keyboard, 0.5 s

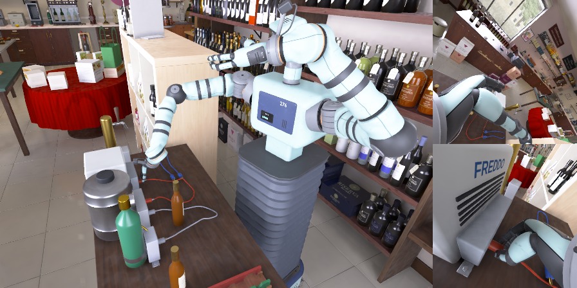R -330 766 980, -27 93 -25, -32 16 94, 10, tips 12 27 104, 18 50 106, 3 49 106. L 30 125 681, -49 4 87, 78 -42 46, 81, tips 13 10 103, 18 -89 104, 3 -89 105. Base. Camera 822, 1 50 86, 100 -2 0

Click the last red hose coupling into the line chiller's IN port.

R> d2 r5 w1 z4 thumb -2 -24 9 index 1 20 7 middle -1 11 5 L> w1
